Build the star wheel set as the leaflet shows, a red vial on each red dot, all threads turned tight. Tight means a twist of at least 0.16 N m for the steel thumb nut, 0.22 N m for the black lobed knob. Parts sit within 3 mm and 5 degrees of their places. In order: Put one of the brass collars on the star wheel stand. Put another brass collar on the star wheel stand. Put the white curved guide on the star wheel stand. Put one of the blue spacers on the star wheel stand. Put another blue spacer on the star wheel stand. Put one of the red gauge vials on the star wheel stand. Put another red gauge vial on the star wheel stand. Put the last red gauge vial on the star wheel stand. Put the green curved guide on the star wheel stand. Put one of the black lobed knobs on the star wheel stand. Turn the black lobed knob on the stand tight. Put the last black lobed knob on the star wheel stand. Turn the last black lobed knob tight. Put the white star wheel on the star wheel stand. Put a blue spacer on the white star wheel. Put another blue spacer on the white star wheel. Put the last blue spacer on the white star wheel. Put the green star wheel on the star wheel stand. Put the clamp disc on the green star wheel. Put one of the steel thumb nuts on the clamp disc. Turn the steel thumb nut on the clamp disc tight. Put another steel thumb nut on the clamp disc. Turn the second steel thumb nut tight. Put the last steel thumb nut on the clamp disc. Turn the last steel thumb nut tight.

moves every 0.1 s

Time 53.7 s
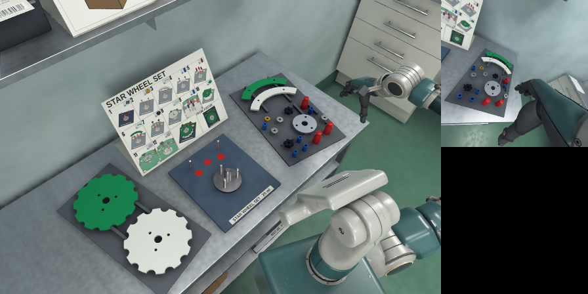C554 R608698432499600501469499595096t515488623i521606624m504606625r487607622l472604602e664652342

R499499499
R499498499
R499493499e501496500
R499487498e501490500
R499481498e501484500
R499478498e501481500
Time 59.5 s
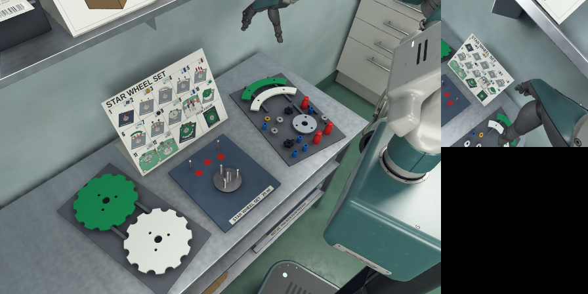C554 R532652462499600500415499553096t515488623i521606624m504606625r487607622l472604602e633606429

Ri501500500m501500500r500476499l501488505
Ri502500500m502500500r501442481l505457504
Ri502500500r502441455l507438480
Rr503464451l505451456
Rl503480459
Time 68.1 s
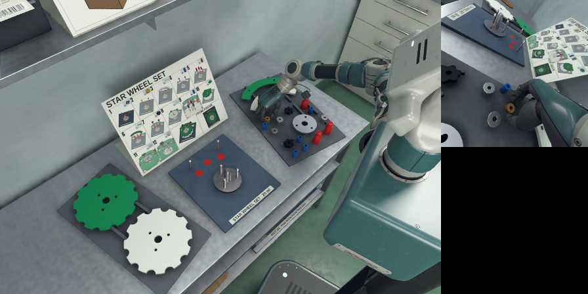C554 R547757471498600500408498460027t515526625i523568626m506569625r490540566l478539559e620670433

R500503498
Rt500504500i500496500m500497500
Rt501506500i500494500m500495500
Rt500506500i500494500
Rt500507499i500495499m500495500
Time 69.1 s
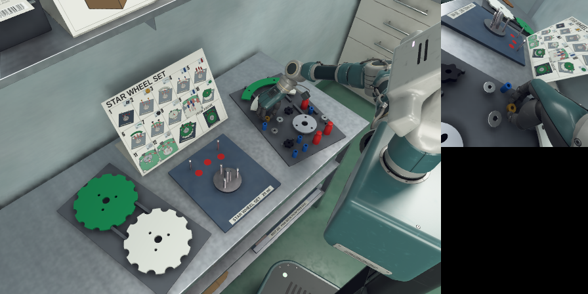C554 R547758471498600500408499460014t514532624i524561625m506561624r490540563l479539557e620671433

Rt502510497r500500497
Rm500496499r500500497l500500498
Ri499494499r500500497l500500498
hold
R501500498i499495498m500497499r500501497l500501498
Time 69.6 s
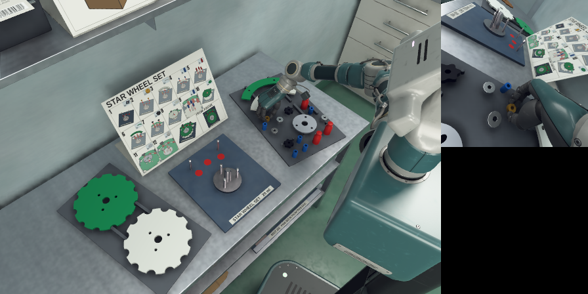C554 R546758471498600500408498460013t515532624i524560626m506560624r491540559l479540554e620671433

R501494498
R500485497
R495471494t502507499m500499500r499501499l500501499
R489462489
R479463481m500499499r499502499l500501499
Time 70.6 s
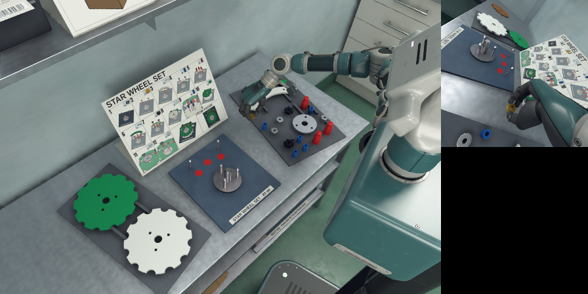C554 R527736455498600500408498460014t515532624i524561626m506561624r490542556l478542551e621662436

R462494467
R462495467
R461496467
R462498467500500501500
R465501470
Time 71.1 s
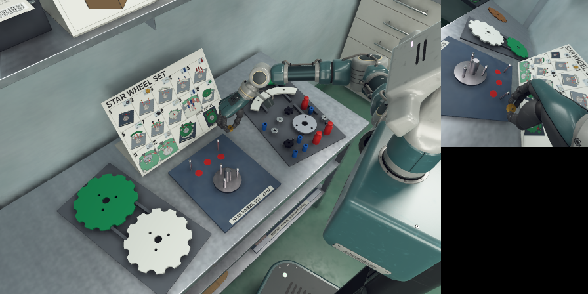C554 R506734438497600499408497460014t515532624i524561626m506561624r490542556l478542551e608669436

R472505475499500501500
R482508484
R492510492
R499507497
hold
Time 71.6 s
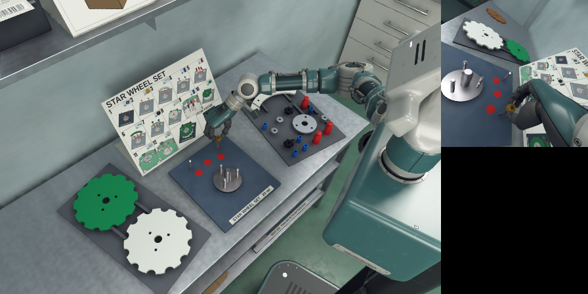C554 R498738430497600498409496460014t515532624i524561626m506561624r490542556l478542551e601674434

hold
hold
R499500499
R498501500500500499500
R498502501
R499502501500500499500
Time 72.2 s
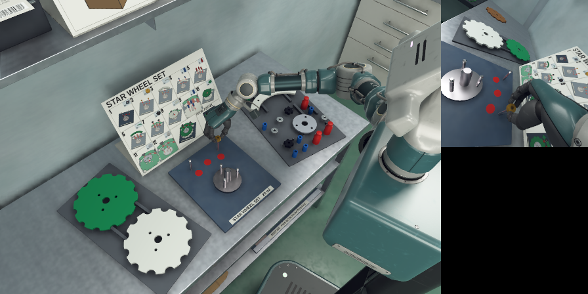C554 R497739431497600498408497460014t515532624i524561626m506561624r490542556l478542551e600675434

hold
R500500499
R500501499
R500503499
R500504498t502506499i498494498m500498499
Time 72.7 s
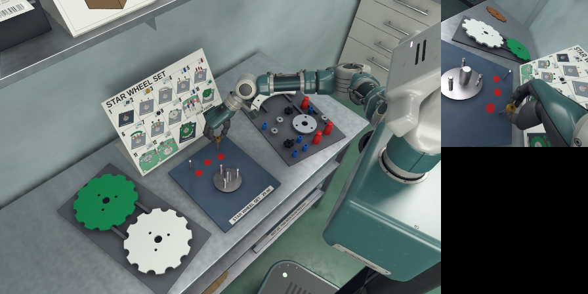C554 R497740431498600498408497460014t515532624i524561626m506561624r490542556l478542551e600675434

R500505498
R500506499e498500500
R501507499
R501505499
hold
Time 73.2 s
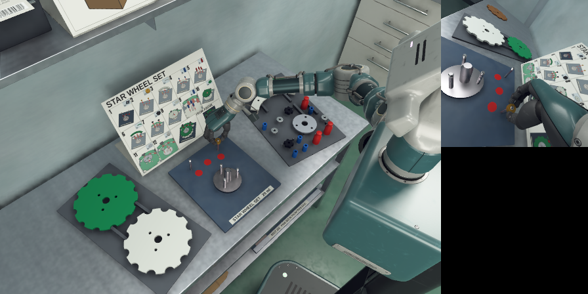C554 R497743431498600498408497460014t516531625i523560625m506560624r490542556l478542551e599676433

hold
hold
R500507499
R500515499t500507498
R500522499
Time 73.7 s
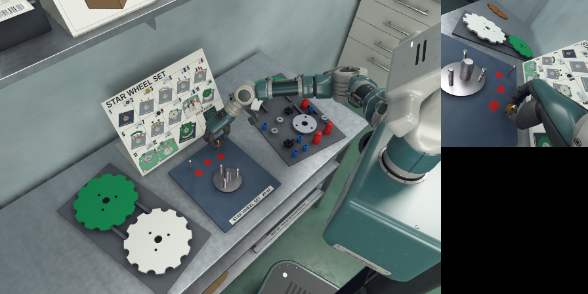C554 R497748431498600498408497460014t516531625i523560625m506560624r490542556l478542551e598677433

R500524499
R500520499
R500513499
R500505499
hold
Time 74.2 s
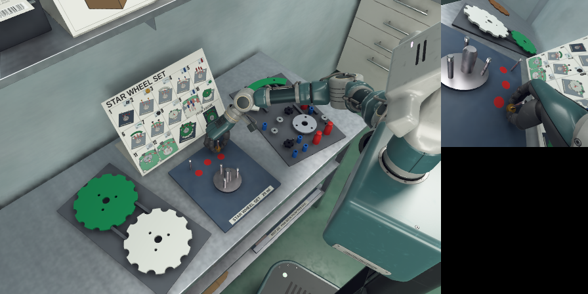C554 R497755431498600498408497460014t515531624i523560625m506560624r490542556l478542551e596681430

Rt500508498
Rt500509497i499494498m500498499
Rt500508498i500495498
Rt500502500i500498500m500499500
R500500499t500499500i500501500m500501500
Rt500498500i499501500m500502500
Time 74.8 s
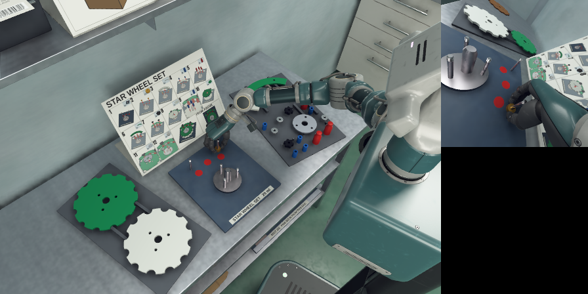C554 R497755431498600498408497460015t516531625i524561626m506561624r490542556l478542551e596681430

Rt500498500i499502500m500502500
Rt500497500i499502500m500503500
Rt500495500i500504500m500503500
Rt499495500
Rt499495500i500502500
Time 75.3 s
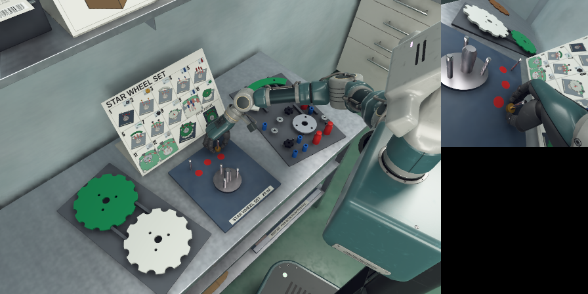C554 R497755431498600498408497460023t516527624i523566626m506565624r490542556l478542551e596681430

Rt499495501
R501499499
R501492499
R500482499t500498500
R500466498t500501500i500501500r500498502l500499501
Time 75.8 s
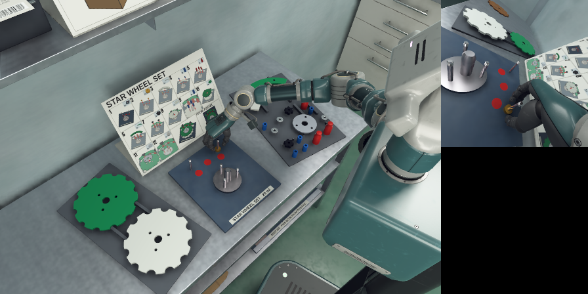C554 R497750432498600498408497460028t515523625i523566626m506565624r490542556l478542551e597680431

R502455499500501500500t500500499i501503500m500504501r500498506l501498505
R506456506500505500500t500495500i501509500m500510501l500499503
R511466514500509500500t500493500i501510500m500511501l500499502
R518482522500514500500t500494500r500500502l501498503e522481507
R523493528500517500500r500500502
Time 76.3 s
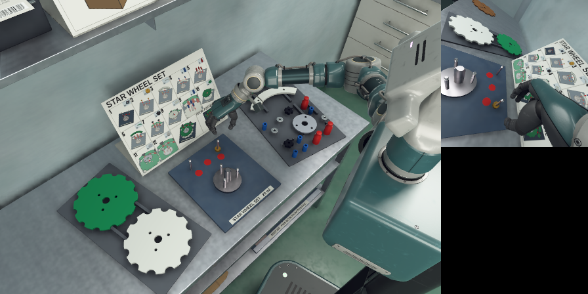C554 R503734439497600498403497475045t515517624i524577626m506576625r490540563l479539557e606670436

R526499532500518500500r500500502
R526500533500519500500m500501500r500500502l500500501
R525500533500519500500r500500502l500501501
R525499532501519500500
R525499532501519499500l500501501
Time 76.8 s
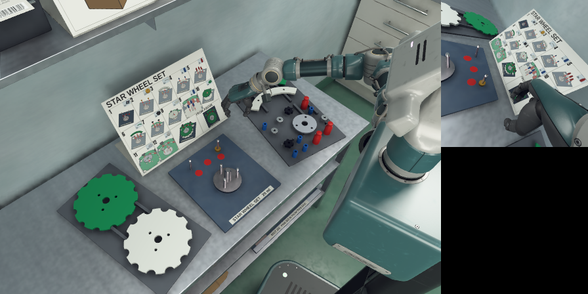C554 R516734457497600499400497509046t515516624i524577626m506577625r490540566l479539559e618663436

R526499532501519499500
R526499533501519500500
R526500532500519500500
R525499532500519499500
R525499533501519499500
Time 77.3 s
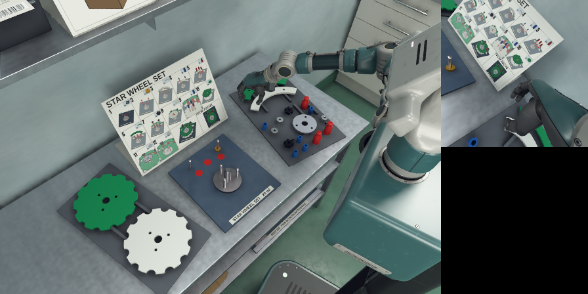C554 R530734476498600500410498543046t515516624i524577626m506577625r490540566l478539559e625657436

R525500533501519500500
R526502532500519500500
R526504532500519499500
R525505533501519499500
R525509532501519499500
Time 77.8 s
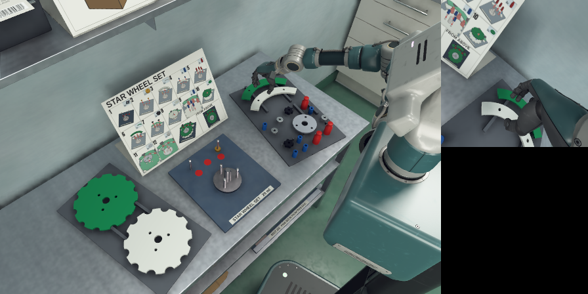C554 R543737494499600500430499572046t515516624i524577626m506577625r490540566l478539559e627656435

R524513530500518499500
R520520525500515500500
R515524520501512500500
R509522510501508500500e488514500
R504516503501504500500
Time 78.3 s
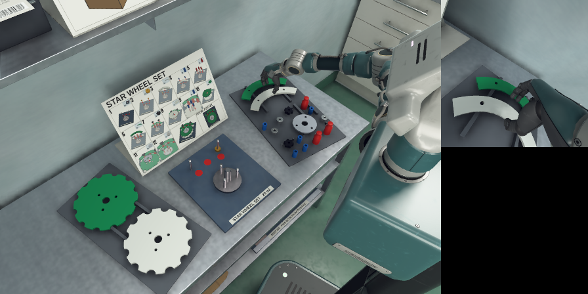C554 R551748505499600500448500585046t515516624i524577626m506578625r490540566l478539559e623662435

R501507499501502500500
hold
hold
R500499499
hold
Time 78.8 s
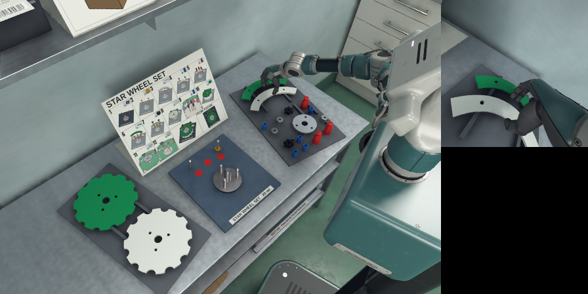C554 R551749505499600501449499586046t515516624i524577626m506578625r490540566l478539559e622664435

R500499498
hold
R501503498500499499500
R500507498
R500511498
R500513498
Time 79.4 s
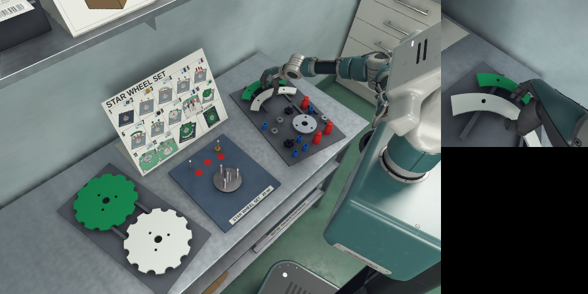C554 R551753505500600500448500585046t515516624i524577626m506578625r490540566l478539559e621665435

R500511498
R500506498
hold
hold
hold
Rt500505500i500494500m500495500
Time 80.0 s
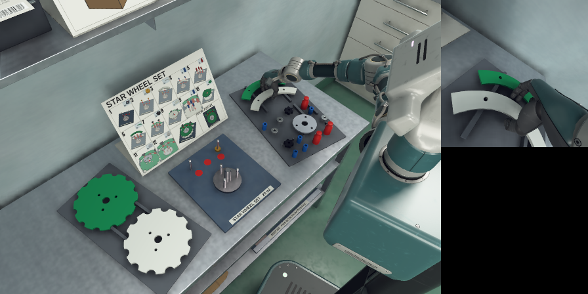C554 R551756505500600500448500585046t515517624i524577626m506577625r490540566l478539559e619668434

hold
Rt500505500i500494500m500495500
Rt500504500i500494500m500495500
Rt500504500i500494500m500495500
Rt500504500i500494500m500495500
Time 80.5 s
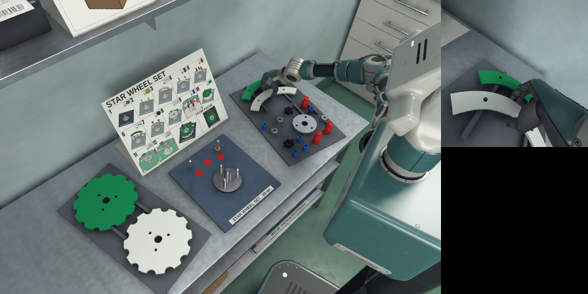C554 R551756505500600500448500585031t515522625i524568626m506569625r490540566l478539559e619668434

Rt500499500i499499500m500495500
Rt501508499i499494499m500497499
Rt502525493i498487496m500490496r500500498l501500498
Rt504540484i497480493m499484492r500500497
Rt505543481i497478491m499481491l501500497
Rt505543481i497476491m499480491r500500497
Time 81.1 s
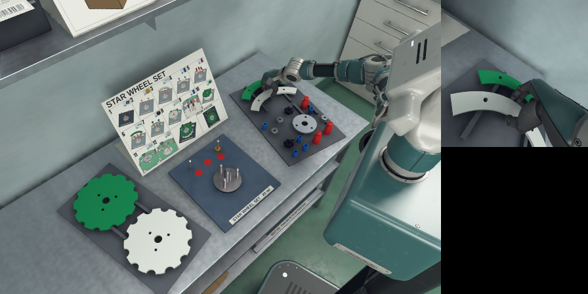C554 R551756505500600500448500585027t515525624i523566626m506567625r490540563l479539557e619668434

Rr500500497l501500498
Rl500500498
Rr500500497l500500498
R501498498
R501495498r500501497l500501498
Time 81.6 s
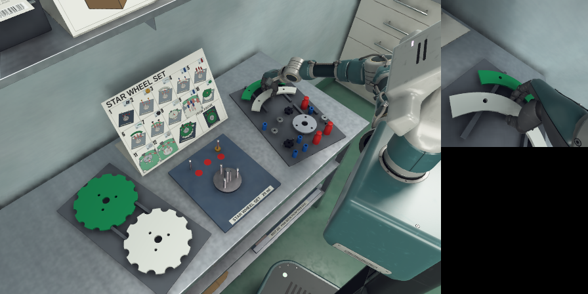C554 R551756505500600500448500585027t514525624i525566626m506567625r490540559l479539554e619667434

R504493495
R509492491500501500500
R515494489t506543480r500501499l500501499
R517497488
R517499487500501500500
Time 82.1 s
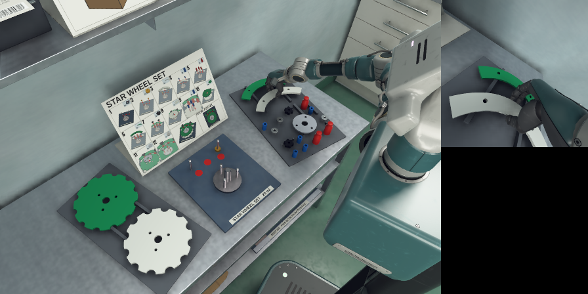C554 R556753501500600500449500586027t514525624i525566626m506567625r490541557l478541552e626663434

R516499487r500501499l500501499
R514500488499501500500
R512503490
R508505493
R504505496
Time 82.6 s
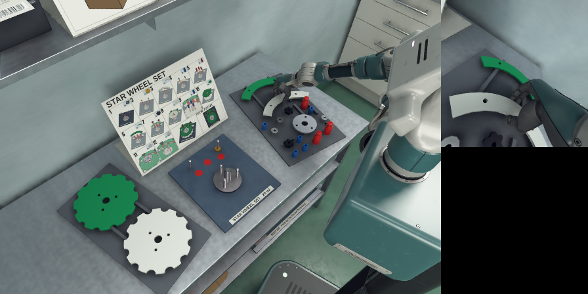C554 R563755497500600500450500587027t514525624i525566626m506567625r490542556l478542551e631659433

R500503498
hold
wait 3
Rt505533488i497482494m500485494r500501500
Rt502512497i499494498m500494498
Rt500499500i500501500m500501500r500499500
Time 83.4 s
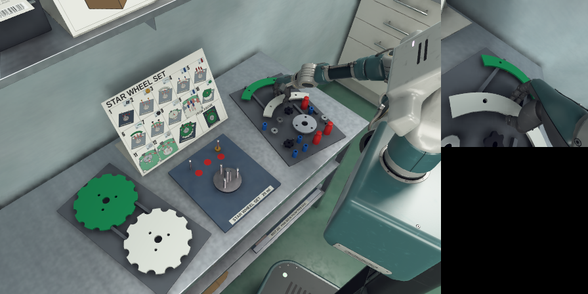C554 R563756497500600500450500587028t514523624i525567626m506567625r490543556l478542551e630660433

Rt500499500i500501500r500499500
Rt500499500i500502500m500502500
Rt500499500i500502500m500502500
R501499498501500500500t500496500i500506500m500506500r500500501l500499501
Rt500492500i499509500m500510500r500498503
Rt501494500m500507500r500499506l501498505
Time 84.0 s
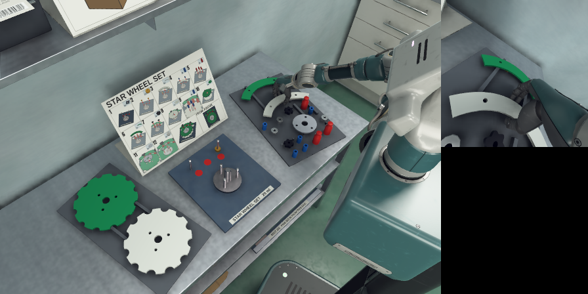C554 R563756497500600500450500587041t514518625i524574626m506575625r490541557l478541552e630660433

Rt501498500m500503500l501499503
Rr500500503l501499506
Rr500500502
R500498498t500499500m500501500r500500502l500499504
R500493498t500499500r500500502
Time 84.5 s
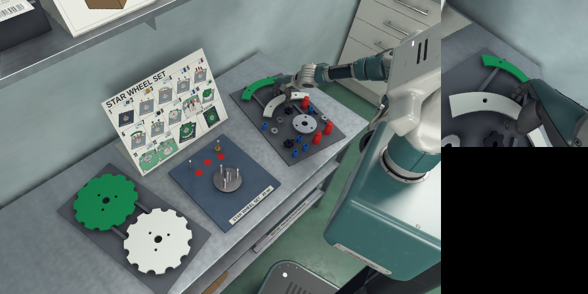C554 R563756497500600500450500587047t515516625i524578626m506578625r490540563l479539559e630660433

R499486500r500500502
R493481506
R486479513
R479483522
R474488528500499500500
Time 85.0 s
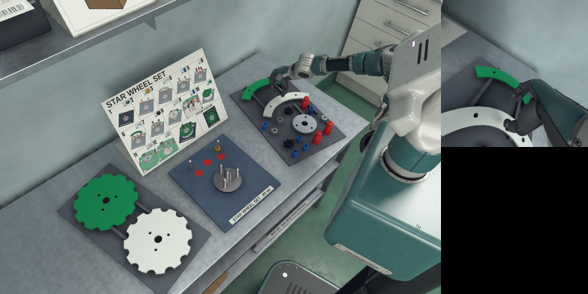C554 R558747503500600500450500587048t515515625i524578626m506579625r491540565l478539560e628659434

R471493531
R471496530
R474501526501499500500
R479505521
R488508512
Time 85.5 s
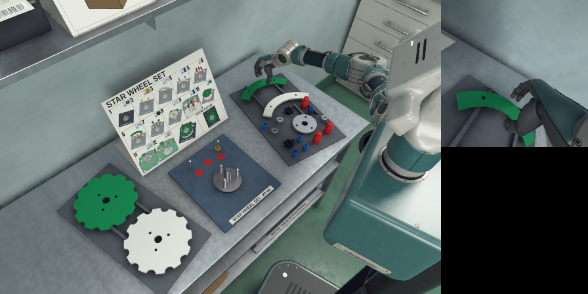C554 R543747518500600499448501585048t515515625i524578626m506579625r491540565l478539560e606670436

R495508504
R500505500
hold
hold
hold
hold
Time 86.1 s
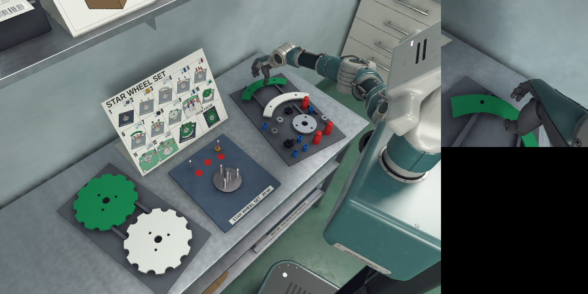C554 R542750519500600500448500585048t515515625i524578626m506579625r491540565l478539560e601672435

hold
R501498497
hold
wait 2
R500502497
R499507497
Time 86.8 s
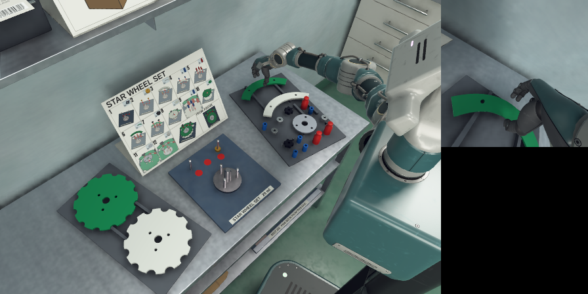C554 R542751519500600500448500585048t515515625i524578626m506579625r491540565l478539560e602672435

R499511497
R500511498
R501509498
R501505498500500500500
hold
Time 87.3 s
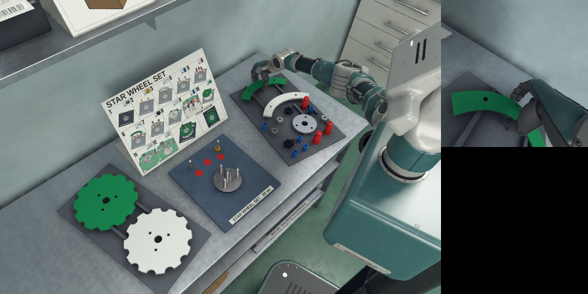C554 R541756519500600500448500585048t515515625i524578626m506579625r491540565l478539560e597675434

R500499497
hold
Rt500506500i500494500m500495500
hold
Ri500494500m500495500
Rt500505500i500493500m500495500
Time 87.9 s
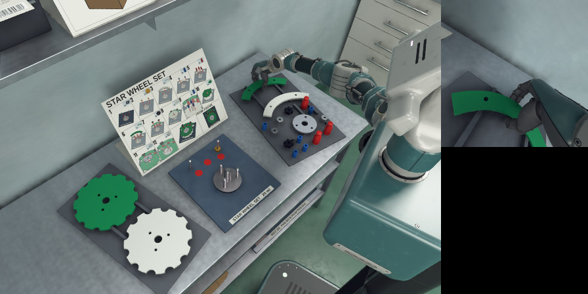C554 R541756519500600500448500585037t515520625i524571626m506573625r491540565l478539560e597675434

Rt500505500i500493500m500495500
R501498497t500500499i500498500m500495500
Rt500499500i500499499m500495500
Rt501510498i499493498m500497499
Rt502528493i498485496m500491496r500500498l500501498
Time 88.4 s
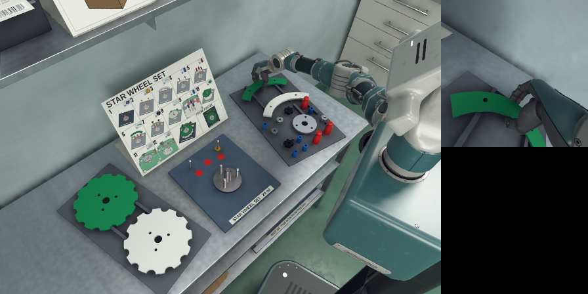C554 R542756519500600500448500585032t515521624i524568625m506568625r491540565l478539560e597675434

Rt504542484i497479493m499484492r500500497l501500497
Rt505544481i497476492m499481492l501501497
Rr500500497l501501497
Ri497476491r499500497
Rm500480491l500500498
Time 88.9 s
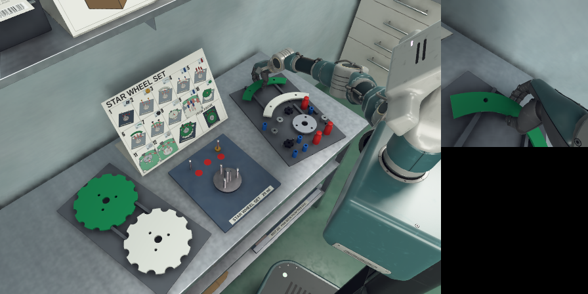C554 R542756519500600500448500585029t514524624i525567626m506568625r490540560l479540555e597675434

Rr500500497l500500498
R500497497
R501494497r500501497l500501498
R504492495500499500500
R509492491e518493503
